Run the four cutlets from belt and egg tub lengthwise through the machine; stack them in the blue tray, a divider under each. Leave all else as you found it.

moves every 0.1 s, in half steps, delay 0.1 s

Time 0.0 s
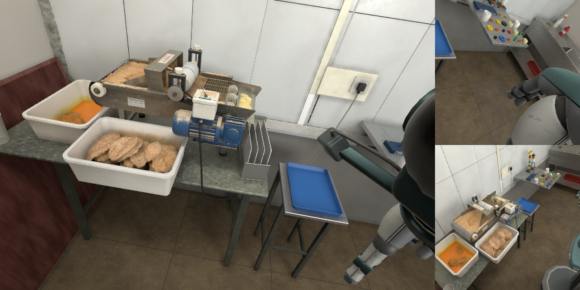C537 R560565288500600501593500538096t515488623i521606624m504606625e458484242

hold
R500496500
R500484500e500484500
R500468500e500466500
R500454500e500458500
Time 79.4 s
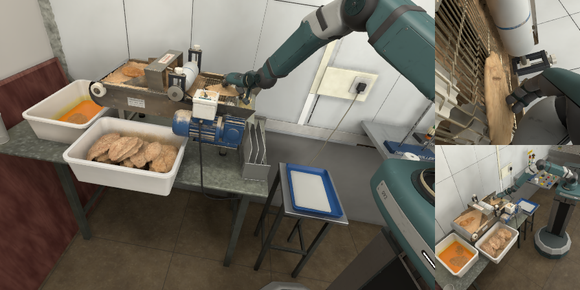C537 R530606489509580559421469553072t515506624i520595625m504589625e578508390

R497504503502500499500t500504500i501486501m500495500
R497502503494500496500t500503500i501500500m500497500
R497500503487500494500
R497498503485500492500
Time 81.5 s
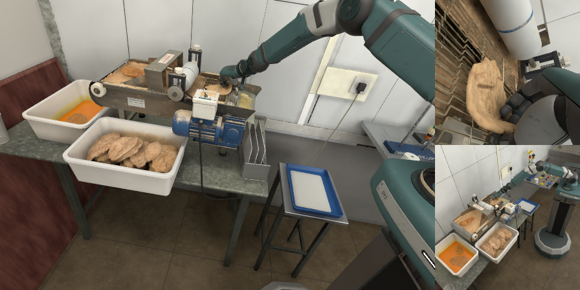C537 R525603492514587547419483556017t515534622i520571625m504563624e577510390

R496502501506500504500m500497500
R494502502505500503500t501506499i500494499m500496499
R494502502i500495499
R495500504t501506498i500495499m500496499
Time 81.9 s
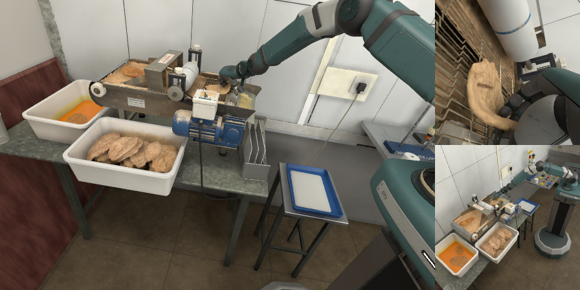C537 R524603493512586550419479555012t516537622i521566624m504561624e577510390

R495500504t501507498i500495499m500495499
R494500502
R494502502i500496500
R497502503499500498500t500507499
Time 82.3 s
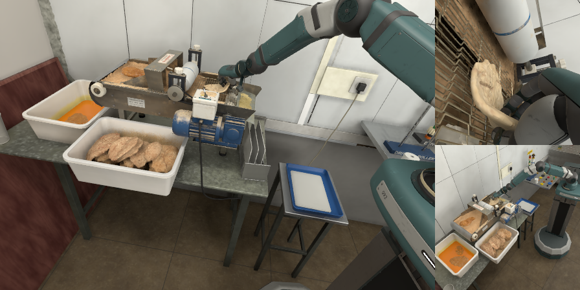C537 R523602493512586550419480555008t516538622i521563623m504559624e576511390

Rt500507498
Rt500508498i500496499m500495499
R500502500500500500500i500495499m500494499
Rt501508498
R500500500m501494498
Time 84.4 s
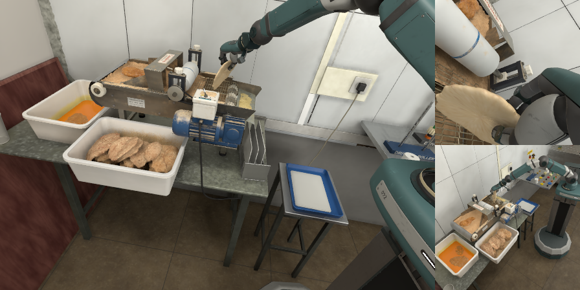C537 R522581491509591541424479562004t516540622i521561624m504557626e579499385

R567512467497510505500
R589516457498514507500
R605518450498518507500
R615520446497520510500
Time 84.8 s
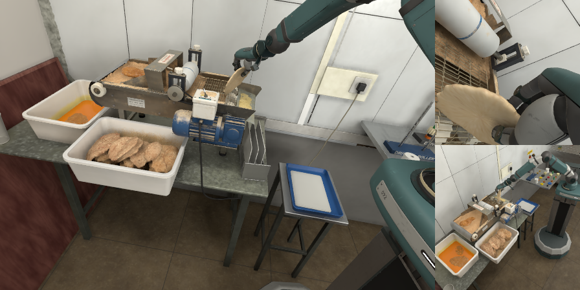C537 R538584484509591540431477569004t516540622i521561624m504557626e584490382

R619522445497522510500
R619524445496522508500
R619524447496524508500
R618530450499526509500
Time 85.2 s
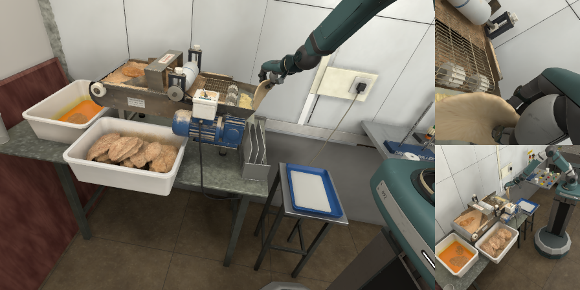C537 R563589471509593537445474579004t516540622i521561624m504557626e594481377

R619538451499526511500
R616548455501528510500
R612558458501528510500
R607570462503528509500
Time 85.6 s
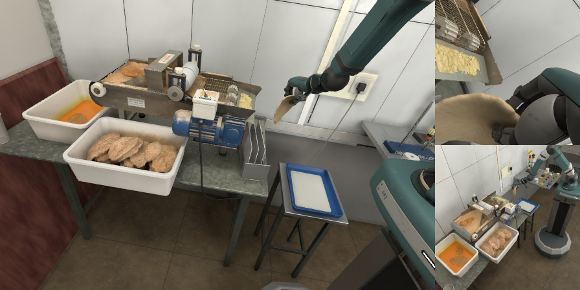C537 R587598460508593536464469588004t516540622i521561624m504557626e602479377

R601580468506528511500
R596590472506528513500
R592594473506528513500
R590594474508526510500
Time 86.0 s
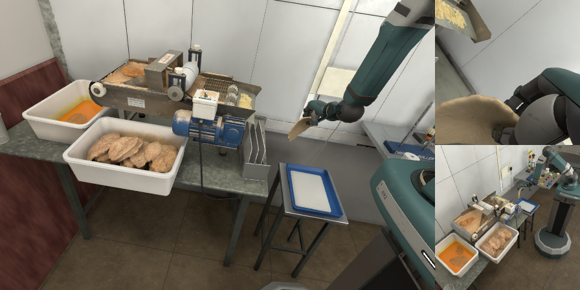C537 R608616454507592538487464592004t516540622i521561624m504557626e611489387

R588594474510526509500
R587598475510526509500
R581600477510524509500
R568606481509520508500
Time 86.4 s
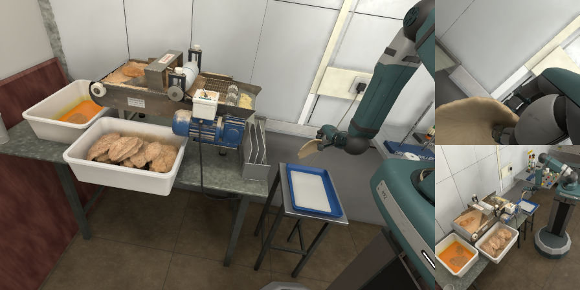C537 R626637449508590542508457590004t516540622i521561624m504557626e622510399

R552612485510516505500
R536612488509510501500
R523612492506506500500
R514608497506504498500
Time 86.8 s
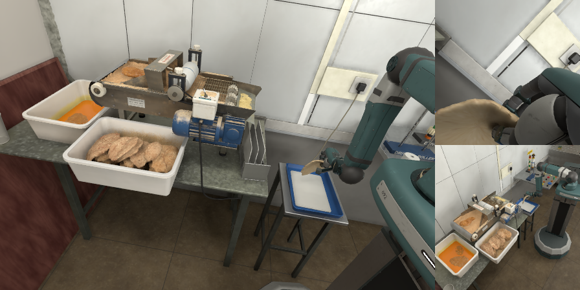C537 R636662446510588547518452586004t516540622i521561624m504557626e631538404

R511600496506502498500
R508582491504502499500
R502562489
R500548487
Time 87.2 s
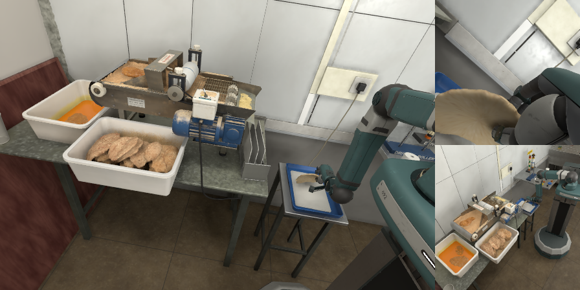C537 R638682445511586550519449584004t516540622i521561624m504557626e632561402

R500538487
R498530488
R499522490500500500500
R500512494
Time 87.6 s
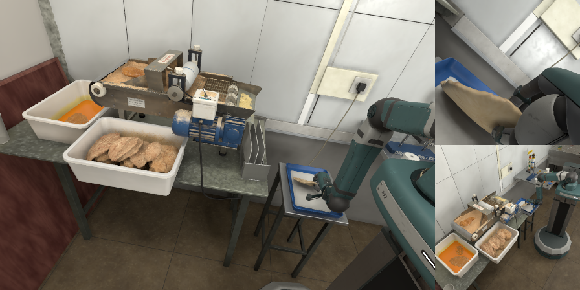C537 R638690442511586550519449584004t516540622i521560624m504557626e632570399

hold
hold
hold
R499498496t500505498i499497499m500496498
R499496490498500501500t499495501i500504501m500505500
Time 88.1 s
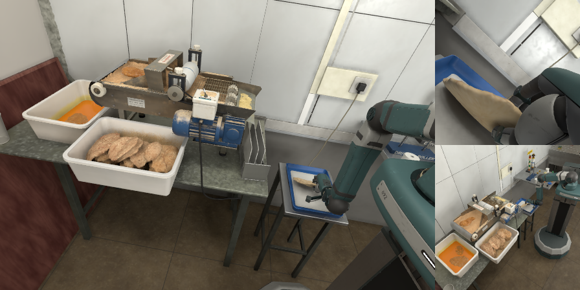C537 R638691442511586550519449584004t516540622i521560624m504557626e632572398

R499494485t499484502i500511502m500513500
R499492484498500501500t499481502i500513502m500516500
R497492480496500501500t500482501i500510501
R498492482496500501500t500487500
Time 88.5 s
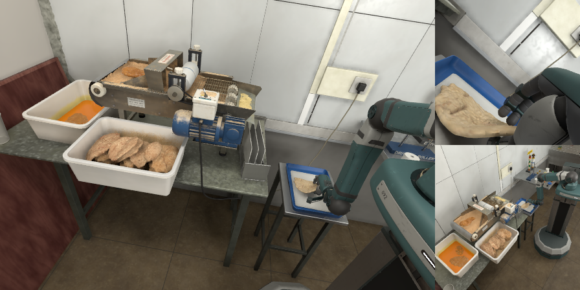C537 R637689438511587549520450584032t515524624i521572626m504571626e632571399

R499490484496500501500t500492499
R499484484494500500500
R496476482488500502500t500501500
R496468482484498501500
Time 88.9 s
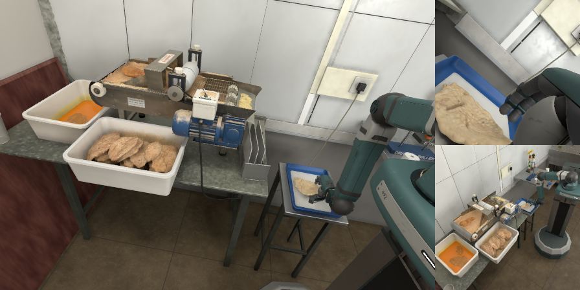C537 R637687434511589545520454586046t515514624i521574626m504575626e633567400

R495460485480496498500t500504501
R492456488479492494500t500504500
R489448491474488492500t500503500
R487438494469484489500
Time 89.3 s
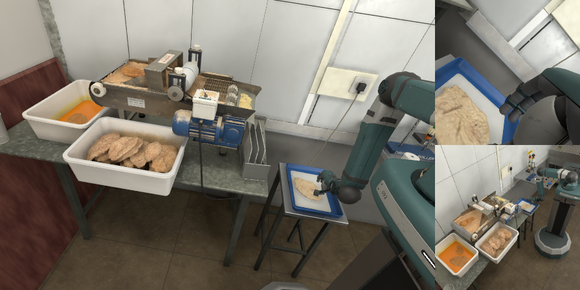C537 R635678431511594531515467593042t515518624i521574626m504575626e633553403

R485422492463476485500
R480408492458468481500
R478402491454464482500
R477400489452462484500
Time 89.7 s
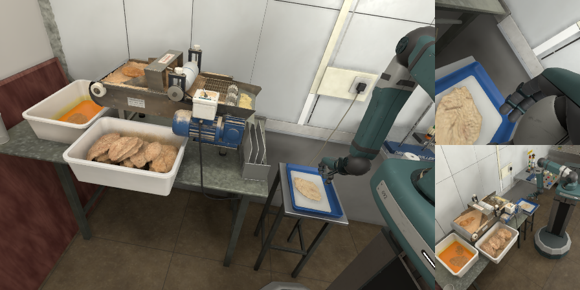C537 R632660428520598507494494600041t515519624i521574626m504575626e629526403

R477402489455460486500
R480406490458460487500
R483420493463466491500
R485438494471472495500
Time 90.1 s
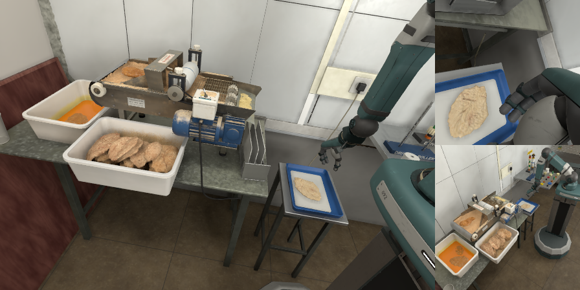C537 R628640424532594484467527590041t515519624i521574626m504575626e623498393

R490458497480480496500
R494476500487488498500
R496488501
hold
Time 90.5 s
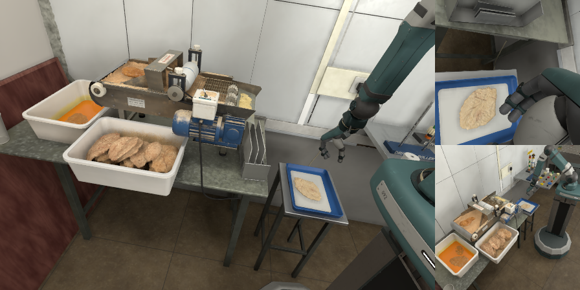C537 R627632423537590476456539581041t515519624i521574626m504575626e620489387

hold
hold
R496490499500502500500t500504500i500495499m500495499
R489476498501504502500
R479452494499508504500t500504500i500496500m500496500
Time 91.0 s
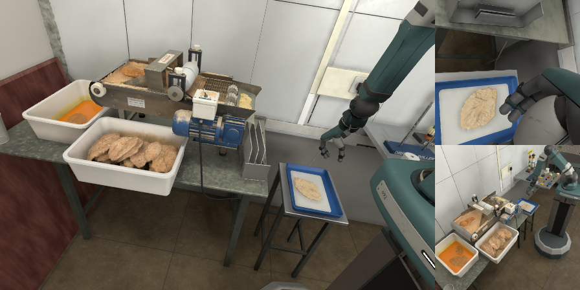C537 R626631423536590475457539581039t515520624i521573626m504574626e620488386

R470430491497512505500t500502500i500499500m500499500
R458406487498516507500t500506499i500496500m500498500
R447388486497518510500t500502500i500498500m500499500
R434382486495518510500t500506499i500495499m500497499
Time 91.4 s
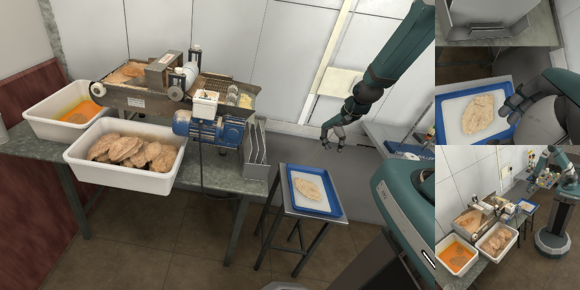C537 R619616421530591472462538584030t515524624i521569625m504570625e616477376

R423386486495516510500t500498500i500502500m500501500
R409396486494512508500m500501500
R395408489492510509500
R379422492491506510500
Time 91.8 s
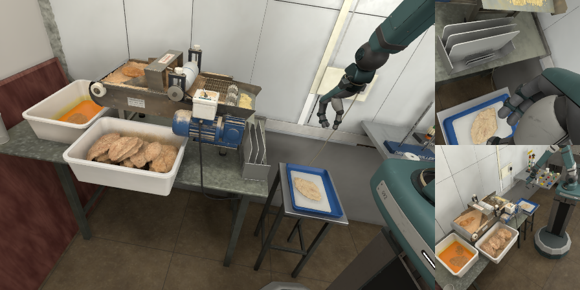C537 R603592418520592467469538587028t515525624i521568625m504569625e610464355

R370436496490504508500
R363448496491502505500
R359456495491502505500
R357462496491504503500
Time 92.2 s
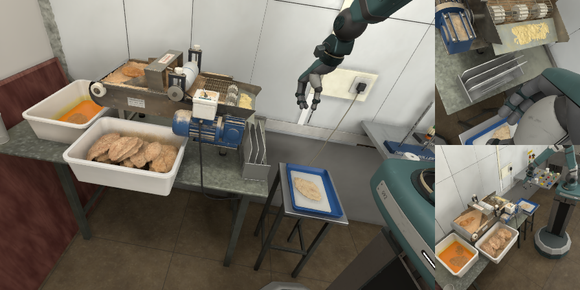C537 R577577417514591461470542586030t515524624i521569625m504569625e604462348

R357464496491504503500
R356466498492506503500
R356468500492508501500
R358478506489512499500
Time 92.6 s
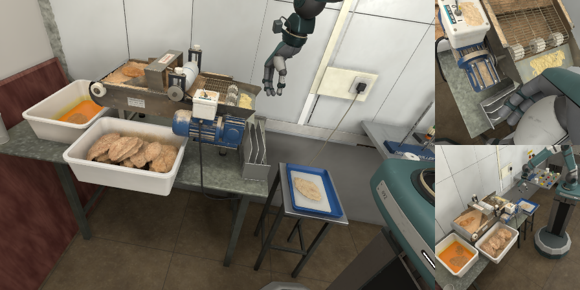C537 R547568416511588454471547583030t515524624i521569625m504569625e594465352

R362488511491514499500
R382498514493514498500
R408504514493512498500
R438504510495510497500
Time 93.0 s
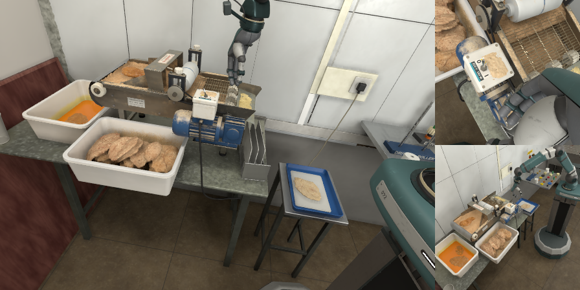C537 R519565418508585447480553582030t515524624i521569625m504569625e580474360

R462502506
R484500503500502500500
R496500501
hold
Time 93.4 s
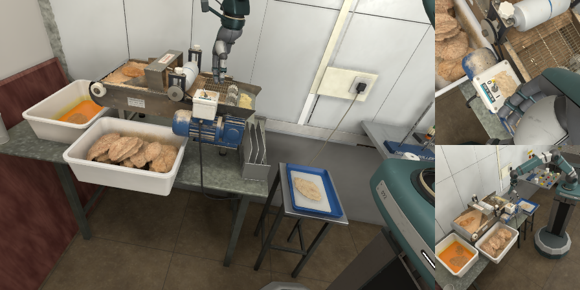C537 R510565419506583445484556582030t515524624i521569625m504569625e573480363

hold
R492504503499502498500
R481506506497504497500
R462512513494508496500
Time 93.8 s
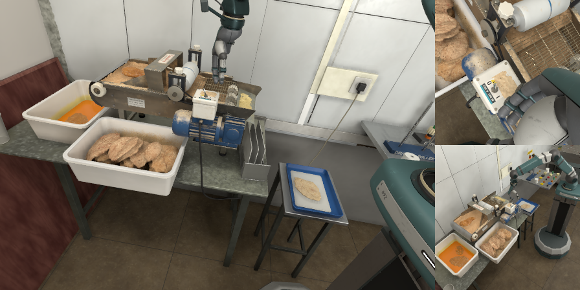C537 R509566419506583444485556581030t515524624i521569625m504569625e573481364

R447516518491512492500
R436520522490516491500
R434524522490516491500
R450534515494512494500
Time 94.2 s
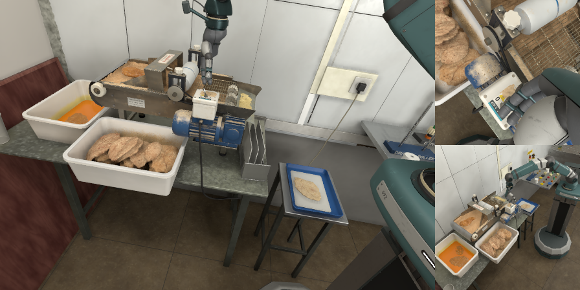C537 R498568423505579439495561579030t515524624i521569625m504569625e563495370

R469540508497508497500
R487534504
R500524500
R516508492500502500500
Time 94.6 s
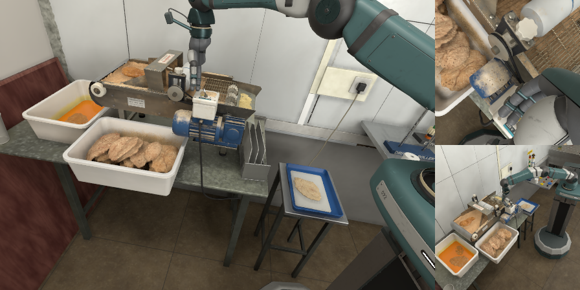C537 R491576425505577436502564577030t515524624i521569625m504569625e556510375

R533496485
R540488482500502500500
R540486482500502500500
R532478489500504500500
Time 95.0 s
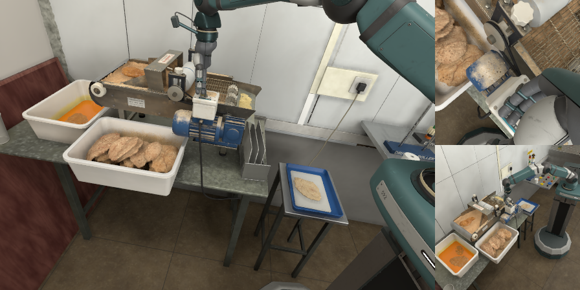C537 R496576422504577436503564577031t515524624i521569625m504570625e560501373

R533474497
R553484507499508498500
R563504512500512500500m498500501
R539524510
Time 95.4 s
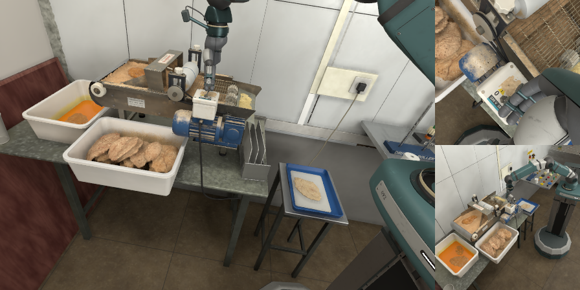C537 R504572422502577436505564577030t515524624i521569625m504569625e565492371

R512536504
R498526501
hold
hold
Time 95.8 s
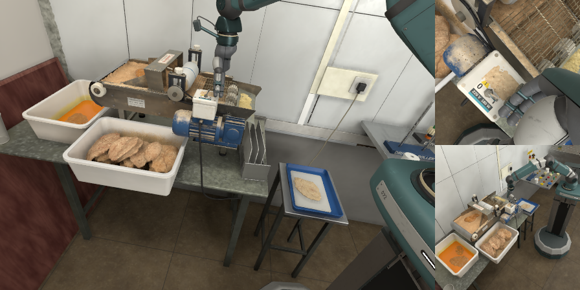C537 R509578423499577436508564577030t515524624i521569625m504569626e568491371

R499500498
hold
R500500500
hold
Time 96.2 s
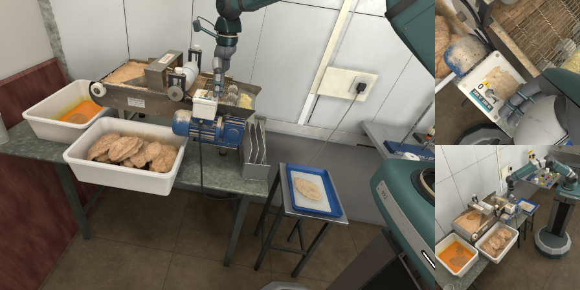C537 R509578423499577436508564577030t515524624i521569625m504569626e568491371

hold
hold
hold
hold
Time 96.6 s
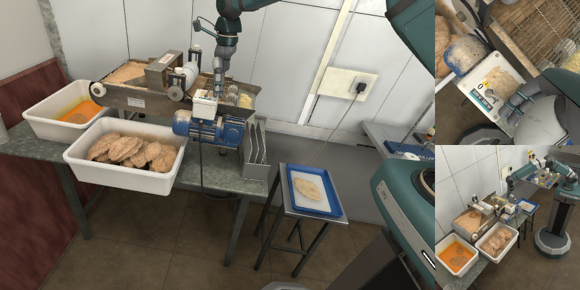C537 R509578423499577436508564577030t515524624i521569625m504569626e568491371

hold
hold
hold
hold
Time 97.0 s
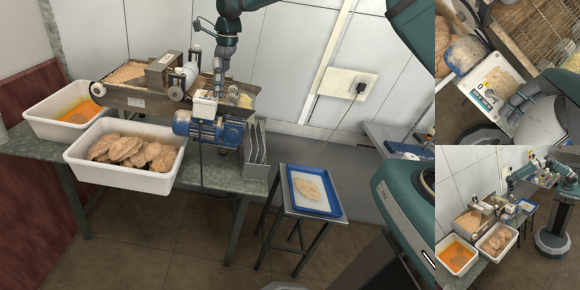C537 R509578423499577436508564577030t515524624i521569625m504569626e568491371

hold
hold
hold
hold
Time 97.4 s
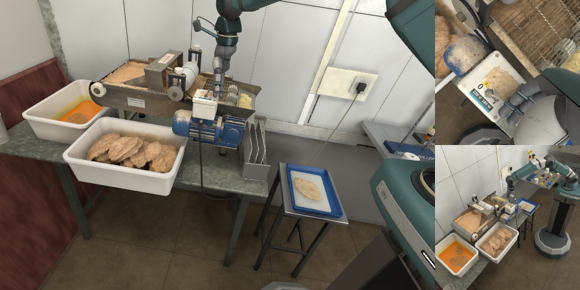C537 R509578423499577436508564577030t515524624i521569625m504569626e568491371

hold
hold
hold
hold
